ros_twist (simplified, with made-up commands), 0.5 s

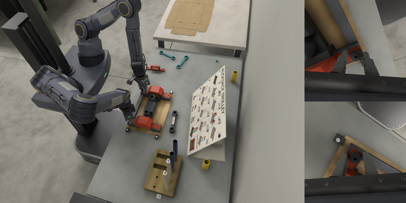R 371 -114 54, 0 0 -100, -59 81 0, 33. L 374 118 54, 0 0 -100, -86 51 0, 33. Base. Camera 787 -667 1095, -25 54 -80, 95 30 -10

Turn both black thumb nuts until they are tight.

right_twist: {linear: {x: -0.001, y: 0.000, z: -0.001}, angular: {x: 0.00, y: 0.00, z: 1.82}}
right_gripper: {position: 0.033}
left_twist: {linear: {x: 0.000, y: 0.000, z: 0.001}, angular: {x: 0.01, y: -0.01, z: 1.94}}
left_gripper: {position: 0.033}
cmd_vel: {linear: {x: 0.000, y: 0.000}, angular: {z: 0.000}}
